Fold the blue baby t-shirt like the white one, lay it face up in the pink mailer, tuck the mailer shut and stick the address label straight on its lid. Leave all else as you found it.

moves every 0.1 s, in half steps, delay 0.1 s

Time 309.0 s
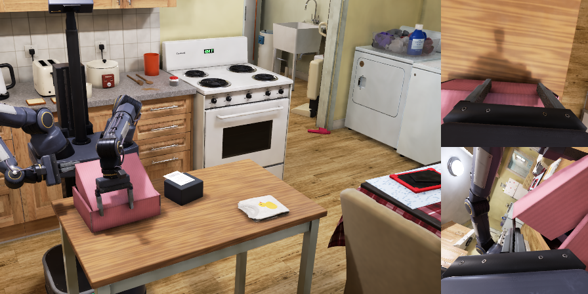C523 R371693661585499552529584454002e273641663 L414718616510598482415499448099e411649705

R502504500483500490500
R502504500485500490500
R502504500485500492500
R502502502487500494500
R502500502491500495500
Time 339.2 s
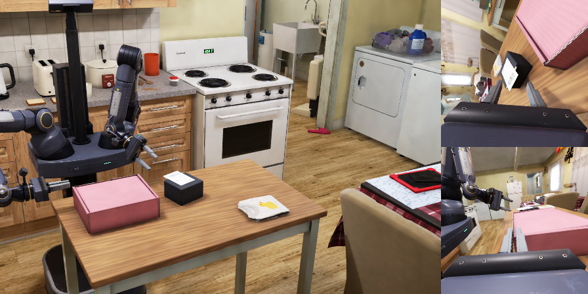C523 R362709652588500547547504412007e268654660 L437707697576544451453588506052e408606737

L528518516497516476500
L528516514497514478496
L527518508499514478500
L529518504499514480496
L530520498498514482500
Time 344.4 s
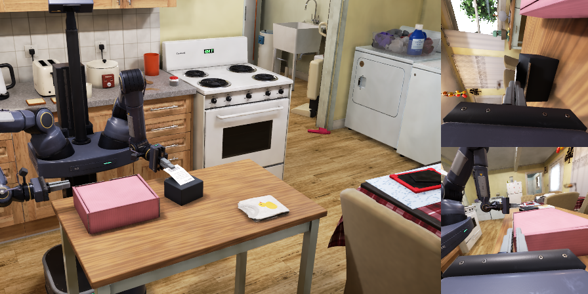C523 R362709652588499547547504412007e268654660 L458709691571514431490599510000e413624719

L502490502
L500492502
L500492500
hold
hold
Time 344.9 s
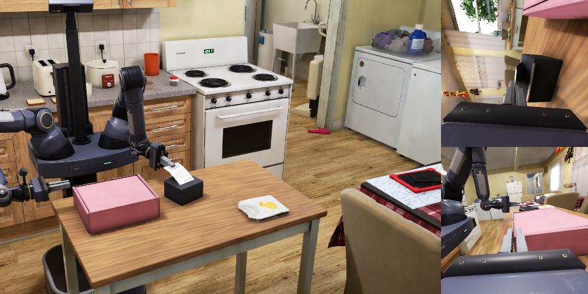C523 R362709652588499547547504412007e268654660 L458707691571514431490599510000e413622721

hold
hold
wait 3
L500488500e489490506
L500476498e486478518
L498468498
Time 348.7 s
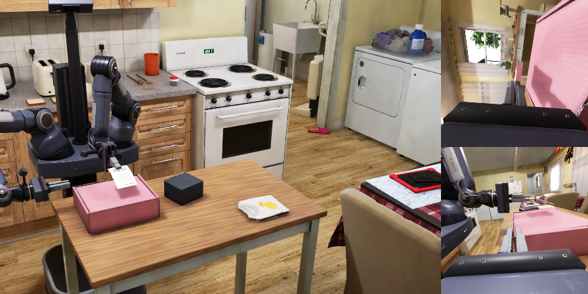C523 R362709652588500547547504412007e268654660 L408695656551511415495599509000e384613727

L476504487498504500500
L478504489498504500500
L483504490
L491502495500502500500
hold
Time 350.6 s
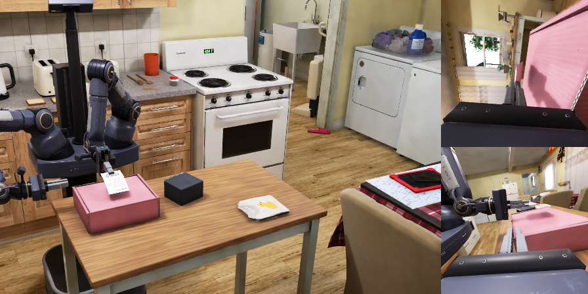C523 R361707651591499542542509410007e266652662 L403699653548512413494599510000e381617723

R496488497506506503500 L501508504
R498488498504508503500 L503508504500500502500
R498488498504506503500 L500508502
R498488498506506503503 L500506502502500502500
R498488498506506503500 L501506504
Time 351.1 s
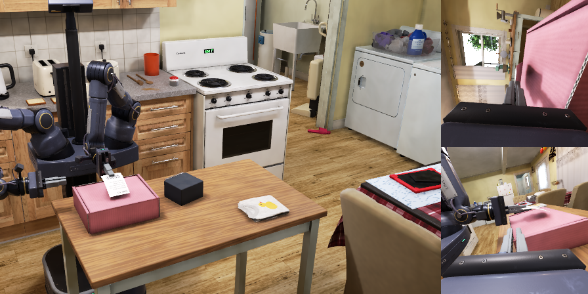C523 R360705650593500537536515408007e264649664 L403702653549513414494599511000e381618722

R498488498504506503500 L503506504
R498488498504506503500 L501506504e492504497
R496486497504508503505 L500506502502500502500
R496486499506508503500 L500504502
R498488500506506503500 L501504504
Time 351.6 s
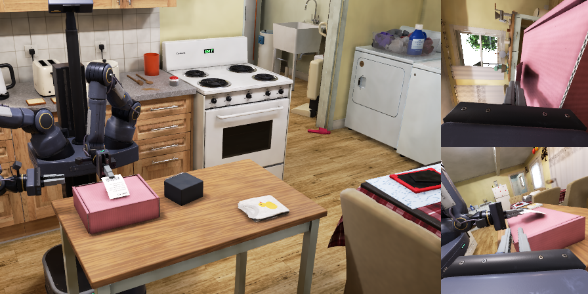C523 R359702648595501531530521407014e263645667 L403703653549515414493599513000e380619722

R500488498504506503500 L501506504502500502500
R500488498504506503505 L499506504
R500486498504506503500 L501504504
R498486498504506503500 L501504504
R498488498504506503500 L501502504502500502500
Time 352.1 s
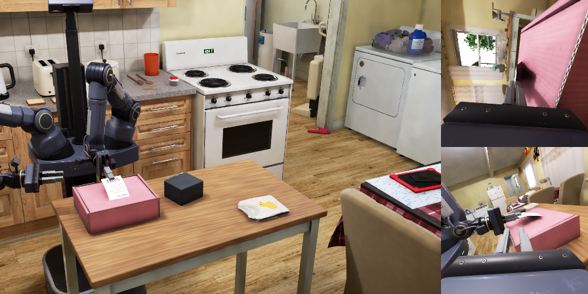C523 R359699647597502526524527407019e263641669 L403705653549517414492599514000e380619721

R498488498506506503504 L499502504
R500488498506506503500 L499504504
R500488498504506503500 L501506504502500502500
R498488498504506503500 L501504504
R498486498504506503503 L501504504
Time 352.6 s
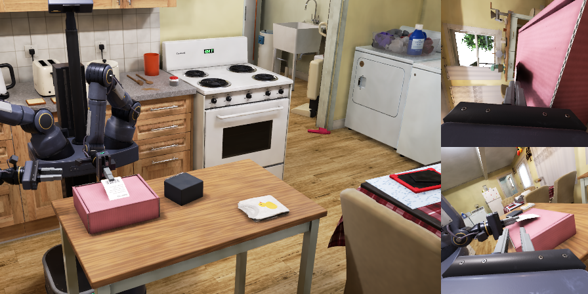C523 R358696646598504521518532407023e263637672 L403707654549519415491598516000e381620721

R498488498506506503500 L499504504502500502500
R499488496506508503500 L499504504
R499488496506508503503 L501504504
R500486498506508503500 L501506504
R500488498506508503500 L501504504502500502500
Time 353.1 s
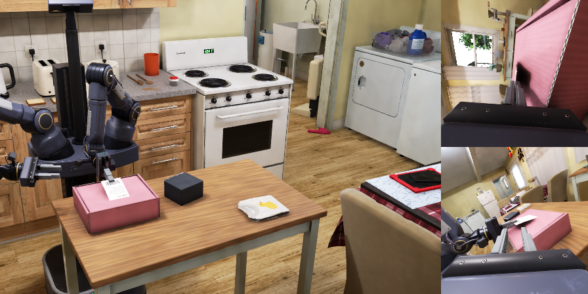C523 R358693644599506515511538408029e263632674 L402708654549520415490598518000e381620721

R500488498507508505500 L499504506
R498488498505506505504 L501504504
R498488498504506503500 L501504504502500500500
R500492498504506503500e495494509 L501502504
R500494500504504501500 L499500504
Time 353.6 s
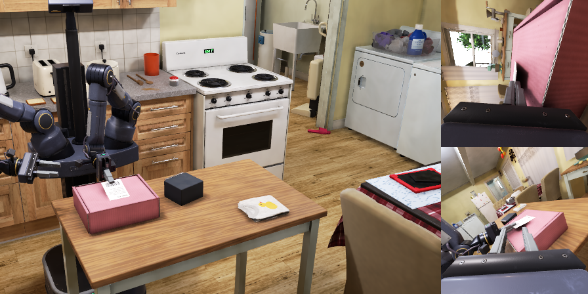C523 R357691643599509509504543410033e263628678 L402709654549522415489598519000e381620720

R500496502 L498500502500500502500
L500500502
hold
hold
R502498502498502500500
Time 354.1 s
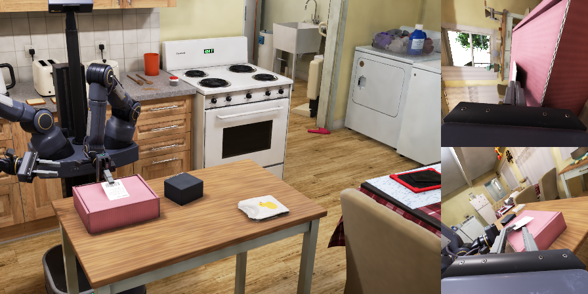C523 R357690643599509507502545411033e262627679 L402710655548523416489597520000e381620720

R503496496496504503500
R508492487494506503500
R515488476491508505500
R522486467485512506500
R526480456481518509500
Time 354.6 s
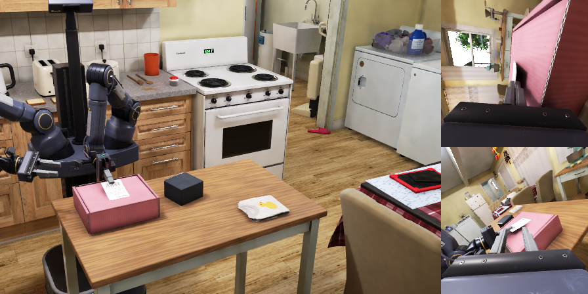C523 R359689640599512503498541409033e263626679 L402710655548523416489597520000e381620720

R527474448479522511500
R531468441478524513500
R532460437474526516500
R532456437474528516500
R530446438474530518500e518474516
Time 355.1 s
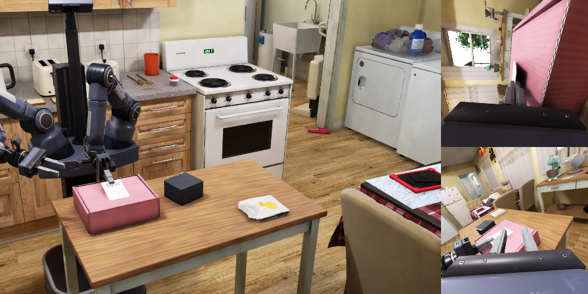C523 R366683625596521481477522405033e268621681 L402710655548523416489597520000e381620720

R529442442476530519500e518472518
R526436450477532521500e521470523
R525432460479532525500e524468525
R521430473483530526500e522468529
R519430487488528528500e522468529
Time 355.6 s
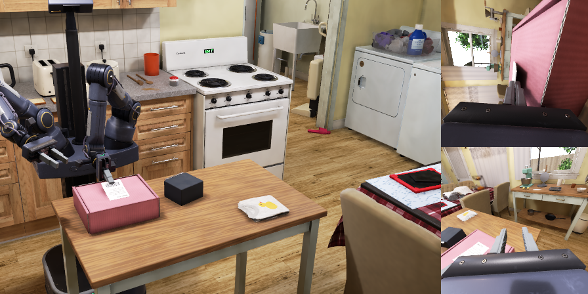C523 R373668611582530452451496413033e274613686 L402710655548523416489597520000e381620720

R514438502494526529500e522470529
R510450511502526528500
R503474510516526526500
R500504498531528522500e530502482
R504546487549530518500e544514454
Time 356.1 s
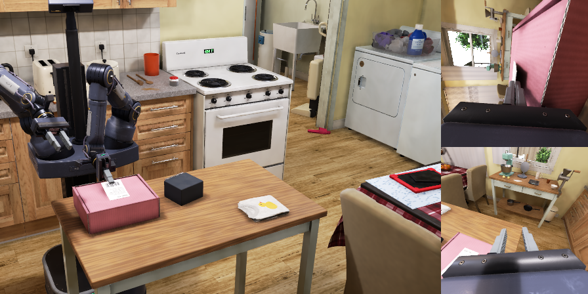C523 R376654610559548435435481427033e279606692 L402710655548523416489597520000e381620720

R513580488559530516500e560524436
R523598503563528518500e575532429
R532598528563524522500e587532440
R541586551560518524500e594530451
R547574568558512527500e602530462
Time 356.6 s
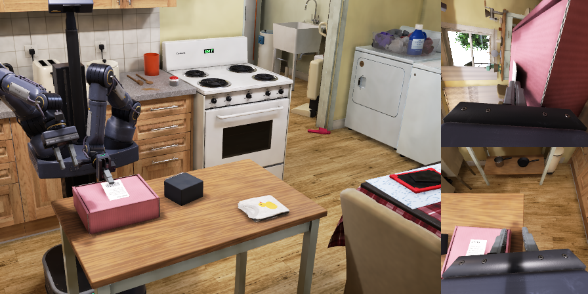C523 R380673609535584457420503441033e295612678 L402710654548523416489597520000e381620720

R546558575550506528500e602528474
R551546578544502526500e603526486
R550532570533502522500e596522495
R552526560523502519500e591522504
R550520544512502515500e580518510
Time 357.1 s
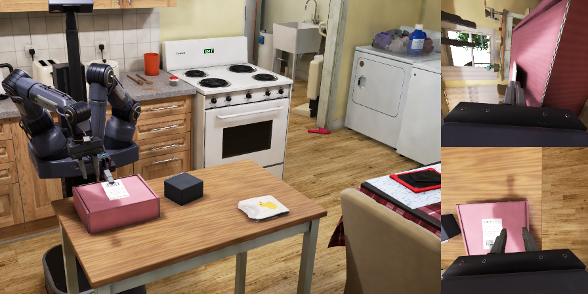C523 R393688627512599497415509449033e321619672 L402710655548523416489597520000e381620720

R549518534506502511500e575516514
R544514524499502510500e563514518
R537510519497502506500e553512517
R528506514497502504500e540508515
R522504511e530508510
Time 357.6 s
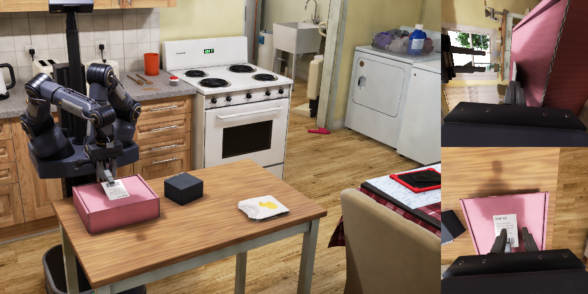C523 R405693635502600502413502451033e338622675 L402710655548523416489597520000e381620721

R515502508498500502500
R507500505
hold
hold
hold
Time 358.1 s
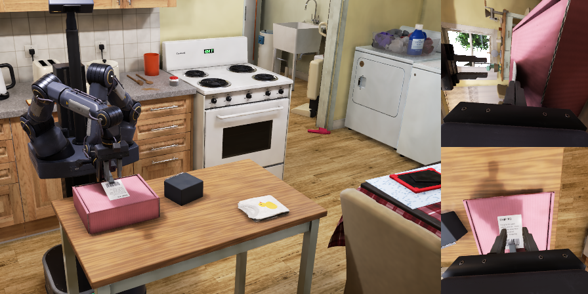C523 R409694636500600500413500451033e343623677 L402710655548523416489597520000e381620721

R503510504
R505520507
R507530509
R507534509498502500500
R507538509
R505542509
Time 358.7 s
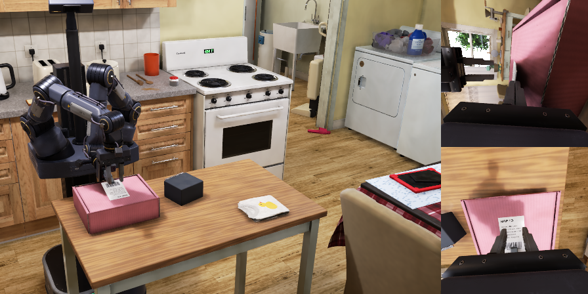C523 R410700637500600500413500452033e344625677 L402710655548523416489597520000e381620721

R503542506
R501538504
R501532504
R501526504
R500514502
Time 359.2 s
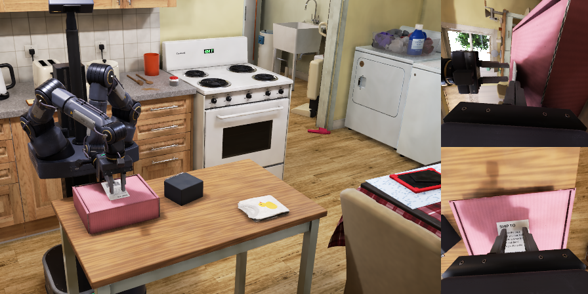C523 R411710638500600500412500452033e346627675 L402710655548523416489597520000e381620721

hold
hold
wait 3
R500502502
R500504502
R500506502
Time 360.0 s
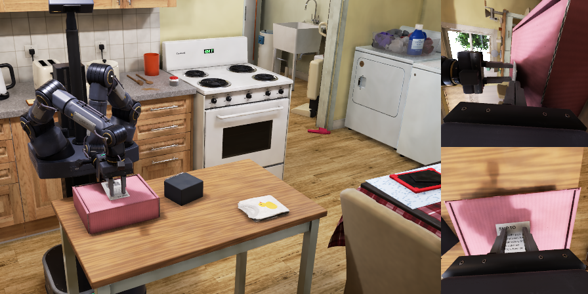C523 R411712638500600500412500452033e346628675 L402710655548523416489597520000e381620721

R498504502
R498506502
R500506502
R500506502
R500498502
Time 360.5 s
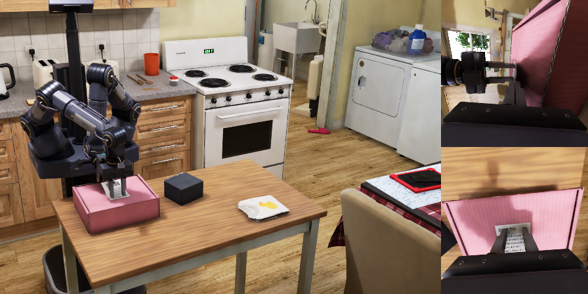C523 R411714638500600500412500452033e347629675 L402710655548523416489597520000e381620721

hold
hold
hold
hold
hold
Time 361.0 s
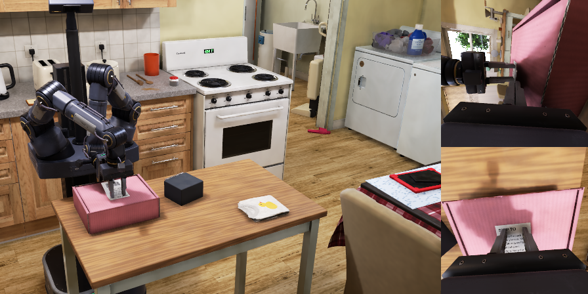C523 R411714638500600500412500452033e347629675 L402710655548523416489597520000e381620721

hold
R498500502
R498504502
R498506502
R500506502
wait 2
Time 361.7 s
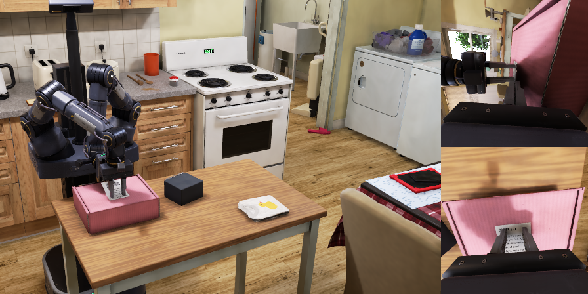C523 R411714638500600499412500452033e347629675 L402710655548523416489597520000e381620720

hold
R500504502
hold
hold
hold
L498498502500500500509
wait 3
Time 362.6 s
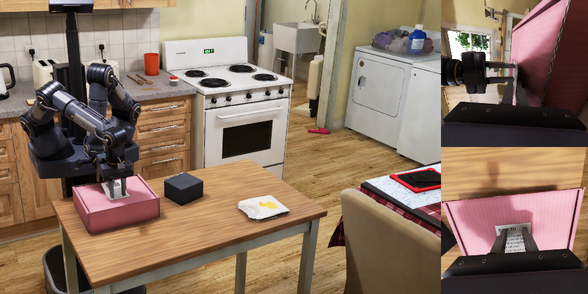C523 R411714638500600500412500452033e347629675 L402710655548523416489597520009e381620721

hold
hold
hold
hold
L499498508
L496496513
